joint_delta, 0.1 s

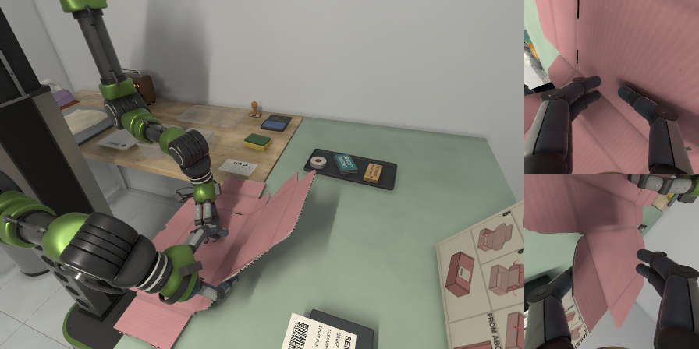R joints 4 7 95 19 -69 -107, 604 -109 130, 27 82 -51, -54 56 62, 72, tips 0 -47 145, 12 43 147, -12 43 147. L joints -23 -1 97 -7 -87 -46, 496 3 29, 37 -56 -74, -17 74 -65, 23, tips 0 17 143, 12 -23 146, -12 -23 146. Torso joints 701. Base. Camera 818 -402 588, -31 74 -59, 93 36 -4

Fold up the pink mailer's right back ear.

R488381646473572491496t500504500i500500500m500500500 L500500493501506501513t500514504i500500500m500500500 B500500500
